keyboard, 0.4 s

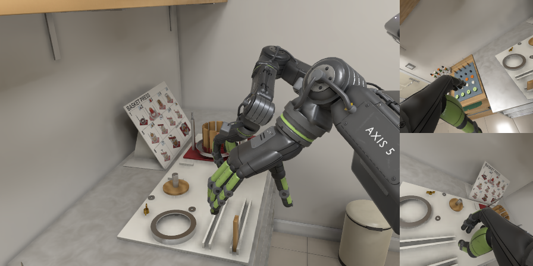R 61 453 826, 0 100 2, -65 -1 76, 22, tips 15 29 125, 24 65 125, 6 65 125, -10 40 66, -21 39 60. L 75 309 440, 1 100 1, 100 0 -9, 96, tips 15 12 123, 21 -106 124, 4 -106 125, -13 -107 122, -28 -104 102. Base. Camera 626, -1 39 92, 100 4 0

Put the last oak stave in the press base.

R> d7 f12 s94 q17
